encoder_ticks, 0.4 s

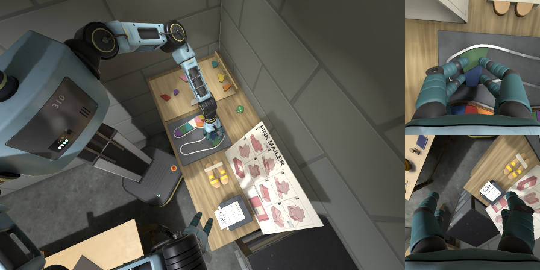R joints 77 23 -70 75 -106 101 138, 552 -113 358, 0 0 -100, 0 100 0, 112, tips 19 -66 131, 19 66 131, -19 66 131, -19 -66 131. L joints 31 61 -77 87 62 -30 85, 418 313 37, 27 -21 -94, -60 -80 0, 15, tips 19 17 130, 19 -14 130, -19 -21 131, -19 21 131. Torso joints 915. Base. Camera 561 -11 975, -20 30 -93, 89 45 -5
2919,2309,1252,2898,841,3192,3619,112,19,-66,131,19,66,131,-19,66,131,-19,-66,131,2395,2741,1170,3038,2754,1706,3016,15,19,17,130,19,-14,130,-19,-21,131,-19,21,131,915,0,0,2048

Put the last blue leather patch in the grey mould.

2919,2309,1252,2898,841,3192,3619,112,19,-66,131,19,66,131,-19,66,131,-19,-66,131,2395,2740,1170,3036,2753,1707,3015,37,19,27,131,19,-26,131,-19,-27,131,-19,27,131,915,0,0,2048
